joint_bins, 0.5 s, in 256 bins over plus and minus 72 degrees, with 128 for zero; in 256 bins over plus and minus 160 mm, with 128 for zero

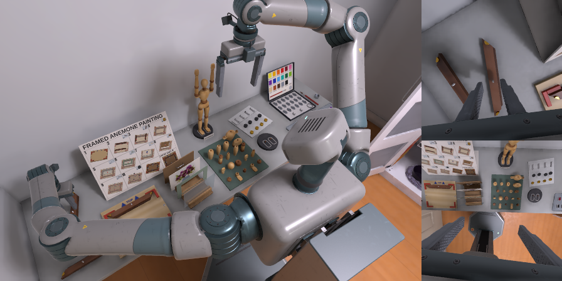R joints 138 18 -93 94 -43 99 -101, 441 -21 601, 0 0 -100, 0 -100 0, 128. L joints 71 65 -86 59 90 -75 -18, 591 687 62, 0 0 -100, -20 -98 0, 41. Torso joints 691. Base. Camera -119 407 1132, 55 -34 -76, -47 -88 5

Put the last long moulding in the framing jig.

128 128 128 128 128 128 128 255 122 126 128 125 129 133 127 82 128 128 128 128
